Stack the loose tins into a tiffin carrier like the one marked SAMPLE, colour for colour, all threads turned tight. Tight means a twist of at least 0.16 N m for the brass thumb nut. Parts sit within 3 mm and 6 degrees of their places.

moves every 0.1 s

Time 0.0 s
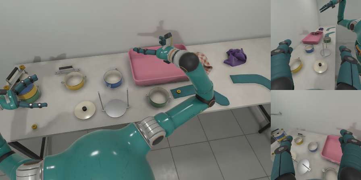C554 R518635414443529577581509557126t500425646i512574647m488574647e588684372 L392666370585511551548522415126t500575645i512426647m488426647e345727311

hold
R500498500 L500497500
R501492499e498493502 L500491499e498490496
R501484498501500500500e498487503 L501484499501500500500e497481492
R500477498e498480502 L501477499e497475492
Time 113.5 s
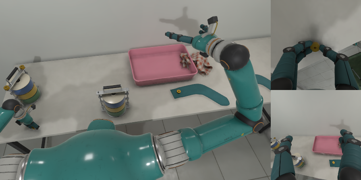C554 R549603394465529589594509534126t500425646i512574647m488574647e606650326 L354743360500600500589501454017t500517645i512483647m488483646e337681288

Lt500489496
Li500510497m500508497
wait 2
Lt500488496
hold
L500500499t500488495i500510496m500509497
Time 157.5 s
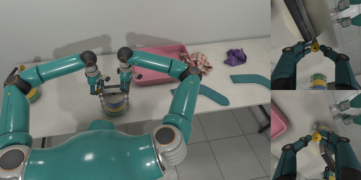C554 R491694399501600500469500405021t500480645i512520647m488518646e561646375 L451696393500600500469500405021t500519645i512481646m488480646e384643360

R499500500500448500500 L500500500499448499500t500500499
R499500499499445500500 L500500500499445499500e500498501
R499500499499445500500 L500500501499445499500m500502500
R499500499500445501500t500499501i500497500m500499501 L501500501500445500500t500502501i500499500m500503501
R499499499500445501500t500502500i500497499m500499500 L501499500500444500500t500500501i500501499m500501500
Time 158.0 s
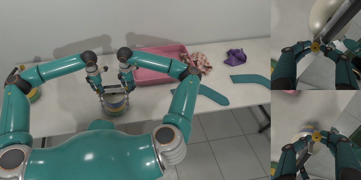C554 R491694399500600500571500430022t500480645i512520647m488519646e561646375 L452696393500600500572500431022t500520645i512480646m488481647e384643361

R500500499500453500500t500505498i500495498m500497499 L501500500499452499500t500496499i500504499m500502499
R500500500500490500500t500509497i500493498m500495498 L500501500500491500500t500492497i500507498m500505498
R500500501500532500500 L500500500500533501500
R501500501500552500500t500507498 L500500499501552501500i500506499e499496499
R501500501500555500500m500495499 L499500499501555500500
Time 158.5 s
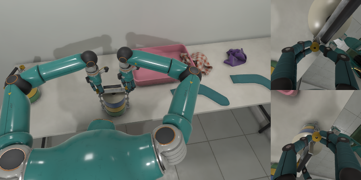C554 R491694399500600500551500414019t500482645i512518646m488518646e561646375 L451696393500600500552500414019t500518644i512481646m488482646e384643361

R501500500500555500500 L499500500500555500500
R501500500500555499500t500505498i500496499m500496499 L500500500500555501500t500496499i500505499m500503499
R501500500500556499500t500502500i500499500m500499500 L500500500501556501500t500498500i500501500m500501500
R501500500500548500500t500499500i500501500m500501500e501496500 L500500500500548500500t500501500i500499500m500499500
R501500500500510500500t500499500i500502500m500502500 L500500500500510500500i500498500
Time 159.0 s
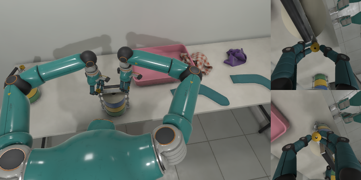C554 R491694399500600500464500407021t500480645i512518646m488518646e561645375 L451696393500600500464500407020t500519645i512481646m488481646e384644360

R500501500500470500500 L500500500500470500500m500499500e500497500
R499500500500452500500 L501500500499452500500i500499500
R499500500500448500500 L501500500499448499500
R499500500500447501500 L501500500500447499500
R499500499500448501500t500501500i500498500m500499500 L500500500500448500500t500500501i500502500m500499500
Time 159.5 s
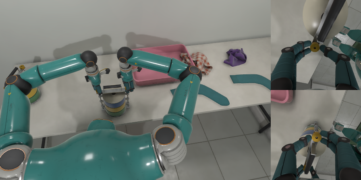C554 R491694399500600500551500414022t500480645i512520646m488519646e561645375 L451696393500600500552500414022t500519644i512480646m488480646e384644360

R499500499500448500500t500502499 L500500500499448500500t500499500m500501500e501498500
R499500499500452500500t500506498i500495498m500497499 L500500501499452499500t500496499i500504499m500504499
R499500500500470500500t500508498i500494498m500495499 L500500501500470499500t500493498i500506498m500506499
R500500500t500506498 L500500500500489500500t500494498
R500499500500498500500t500504499 Lt500494498i500505499m500505499
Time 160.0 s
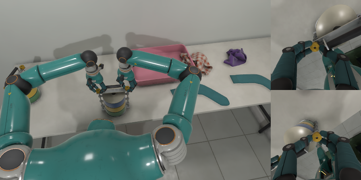C554 R491694399501600500589499454018t500483644i512518646m488517646e560646375 L452696393500600500589500455018t500517644i512482646m488482646e384643360

Rt500504499i500494499 Li500506499
R500500500t500505499 Lt500494498
R500500500500504500500t500504499i500496499m500497499 L500500500500504500500
R500500500500522500500t500503499 L500500499500522500500
R501500500500542500500i500497499m500498499 L500500499501541500500i500505498
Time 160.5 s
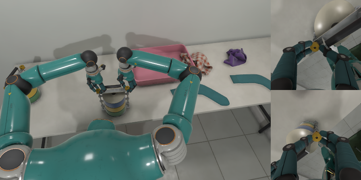C554 R491694399501600500577500436018t500483645i512518646m488517646e561646375 L452696393500600500577500436017t500517644i512483646m488482646e385643360

R501500501500551500500t500502499 L500500500501550500500t500495499
R501500500500552500500i500498499m500499500 L500500500500552501500i500504498m500503499
R501500500500552499500t500503499 L500500500500552501500t500496499i500504499e500497500
R501500500500552499500t500503499 L500500500501553500500t500497499i500503499m500502499
R501500500500552500500t500501500i500499500 L500500500501553500500t500499500i500501500m500501500
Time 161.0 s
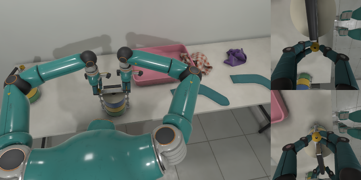C554 R491694399501600500489500401019t500482645i512518646m488517646e561646375 L451696393500600500490500401018t500517645i512483646m488482646e384643360

R501500500500545500500t500499500i500501500m500501500 L500500500501545501500t500501500i500499500m500499500
R500500500500507500500t500498500i500503500m500502500 L501500500500507500500t500502500i500498500m500498500
R499500500500467500500m500502500 L501500500499467499500i500498500m500498500
R499500500500448500500 L501500500499448499500e501498501
R499500500500445500500 L501500501500445500500
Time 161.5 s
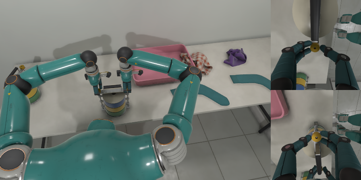C554 R491694399501600500517500401023t500480645i512520646m488519646e561646375 L451696393500600500518500402022t500520645i512481646m488480646e384643360

R499500499500445501500 L500500501500445500500
R499500499499444501500t500502500i500497500m500498500 L500500500499444499500t500499500i500502500m500503500
R500500499499445500500i500499500m500499500 L500500500499445499500t500498500m500501500
R500500499500452500500i500498500m500499500 L501500501499452500500t500495499i500504499m500504499e501498500
R500500500501491500500 L501500500500491500500t500492497i500506498m500505498
